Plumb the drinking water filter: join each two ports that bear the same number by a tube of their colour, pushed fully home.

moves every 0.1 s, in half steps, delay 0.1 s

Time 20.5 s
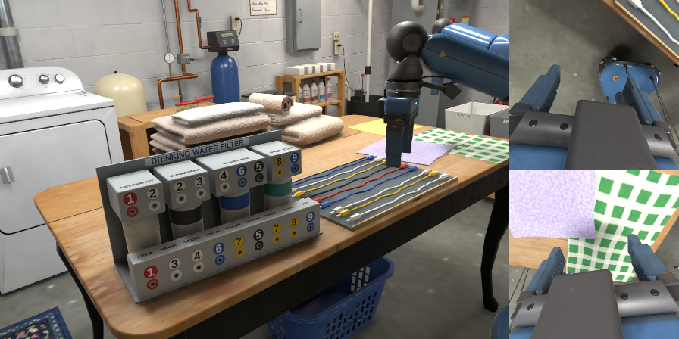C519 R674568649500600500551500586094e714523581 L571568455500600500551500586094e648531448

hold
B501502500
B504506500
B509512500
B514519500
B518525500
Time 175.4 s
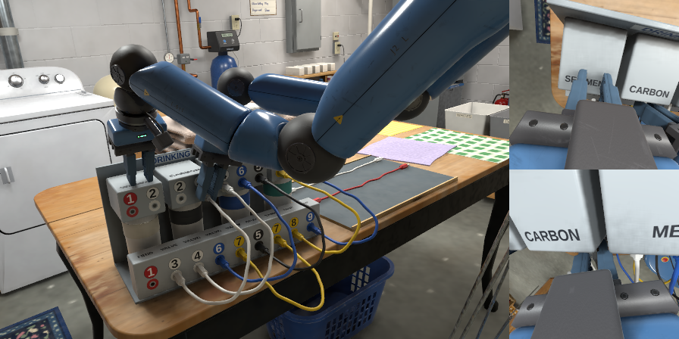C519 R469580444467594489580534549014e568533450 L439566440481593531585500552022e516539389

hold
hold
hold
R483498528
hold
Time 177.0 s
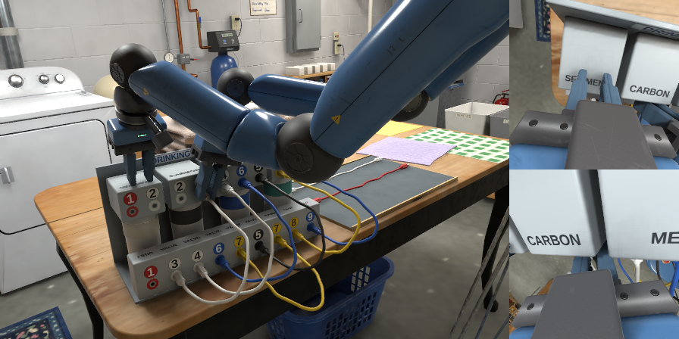C519 R469580445466593490580534549015e568534450 L439566439482594529585500552022e516539389

R500502503 L501484501
R501498501
R507488498501502501500 L500496500501500501500
R511474497504504504500 L500498500503500503500
R514456496510506509500 L501496501507500504500
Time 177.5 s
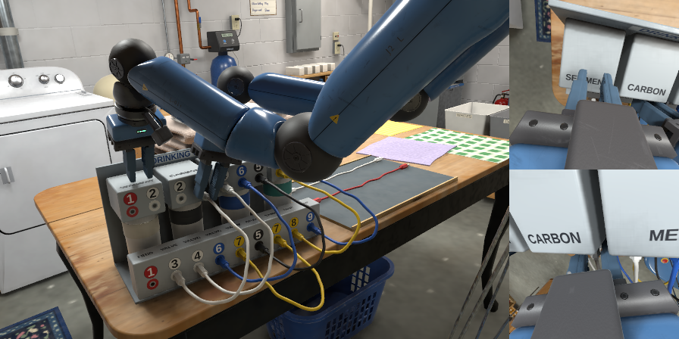C519 R470578445465593492580534549022e570535449 L439564440482594530585500552022e516539389

R517442499519510514500 L503494503512498508500
R528436511527514518500 L512490505516496512500
R541436526528518520500 L525486511518494510500
R564450546522520517500 L539482522516490506500
R583466563513520512500 L551482530514486502500
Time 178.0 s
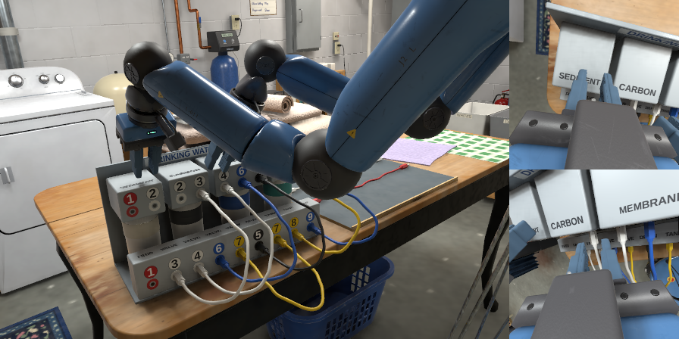C519 R480562450451586517581537545022e581544445 L444561442473587541582499557022e524546385

R595482577504520504500 L562486536511482497500
R601494582499520499500 L566488537507478493500
R605500583496520499500 L567492539506476490500
R607500582494522497500 L567494539508476488500
R607502582496522496500 L567494536508474488500
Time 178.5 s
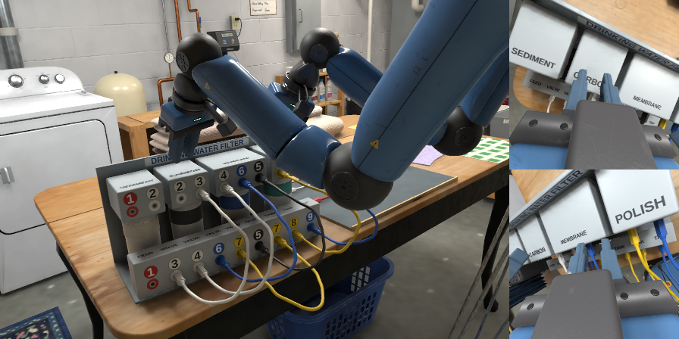C519 R507559472454585525587539529022e600555451 L462558453470585542569489572022e535550387

R607506582496524496500 L567494536508474488500
R607516582494526497500 L566496537509472487500
R604526582494526497500 L566496537509470487500
R601538579493526496500 L564496536509470487500
R601546576490526494500 L563494535509470487500
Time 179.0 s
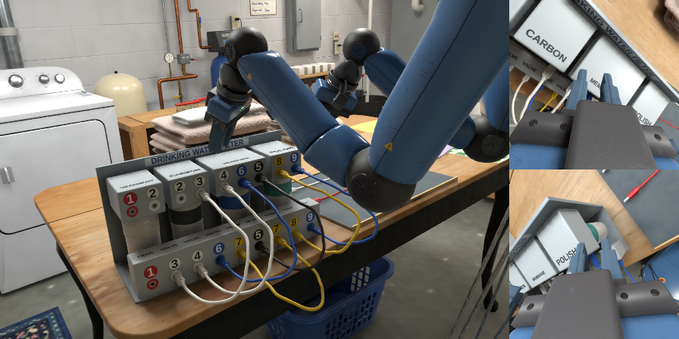C519 R536564493462588530592538506022e619560454 L480557463468585541544475586022e543553390

R601550576490526491500 L563494535509470487500
R599554575488528489500 L563496535511468488500
R599554575487530488500 L561496533511466488500
R599554575484530488500 L561496533511466488500
R599554575484532488500 L562496536509464490500
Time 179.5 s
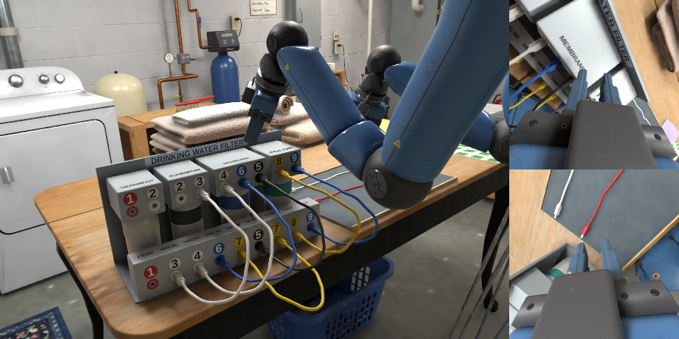C519 R561577512476593527593530480022e629561452 L496556471466585539516464592022e549553393

R598552577485536487500 L562496536509464490500
R598552577487538488500 L563494535511462491500
R599554575487538488500 L561494533511460491500
R599554575488540487500 L561494533511460494500
R596550575488542487500 L560494535510458495500
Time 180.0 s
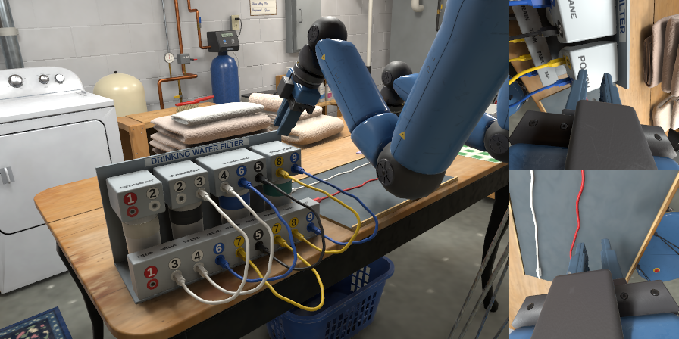C519 R588592532494598518583515446022e629561455 L513555481460585534479456587022e556552399

R589546569488538489500 L556496531507460495500
R578542559488534489500 L548496527505464497500
R561532546491528492500 L538498520504472496500
R541520532494520495500 L526498513503480497500
R521510516498510496500 L513498506
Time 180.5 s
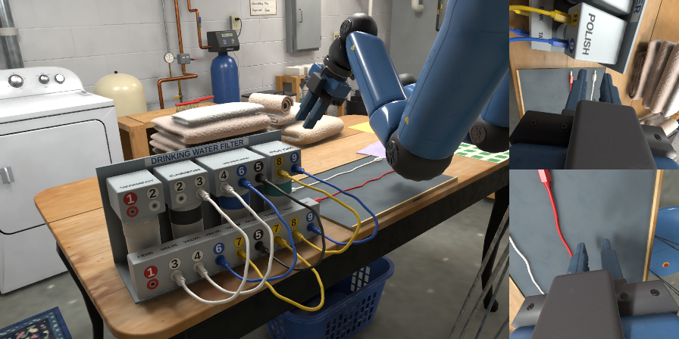C519 R609603549507600506561501421022e627558469 L527554489453585523450452572022e563548409

R506502505 L503498500500498500500
hold
R500498500500500500500
hold
hold
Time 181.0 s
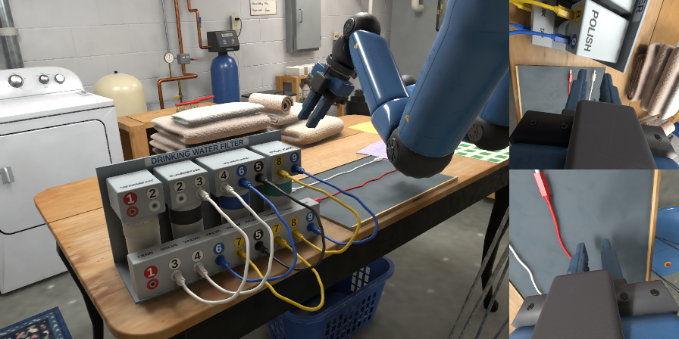C519 R610604549508599506560500420022e627558470 L527553489452585523449452572022e563548409

L499500501
L499502501
hold
hold
hold
B502499500
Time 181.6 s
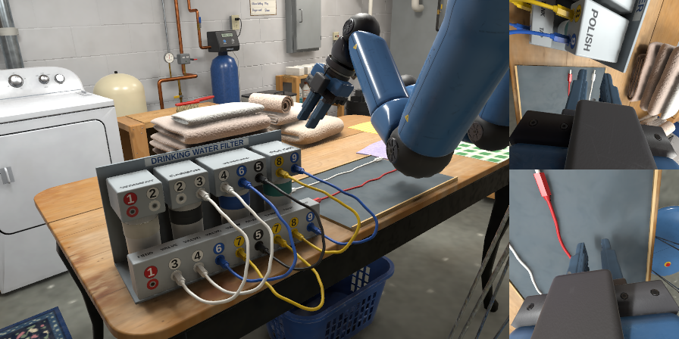C519 R610604549508600506560500420022e627558470 L527554489452585523449452572022e563548409

B507494500
B514486500
B521479500
B527473500
R499506507 B531469500
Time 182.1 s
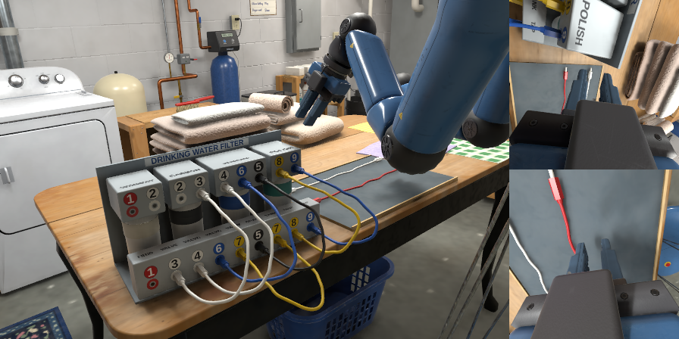C519 R609603558508599507560501420022e625558482 L525553497452585523449452572022e561548421

B533467500
B533467500
B532468500
B530470500
B526474500
